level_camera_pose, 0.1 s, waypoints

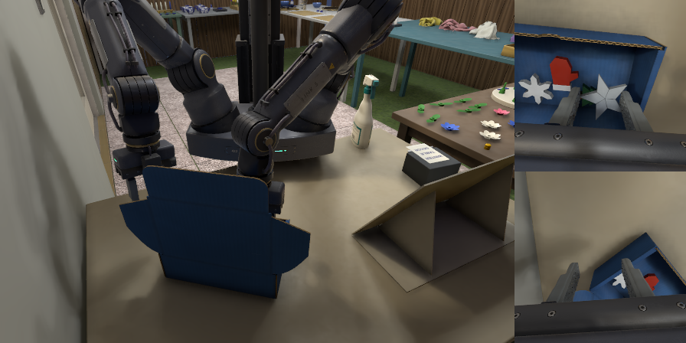R -237 422 532, -3 99 -14, 78 11 61, 56. L -15 476 478, -3 99 -12, 97 0 -23, 52. Base. Camera 1186, -1 55 83, 100 2 0
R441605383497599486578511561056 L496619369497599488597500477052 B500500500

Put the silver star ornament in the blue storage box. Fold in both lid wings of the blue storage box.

R436604384497599487569512571056 L497630369497599488597500477045
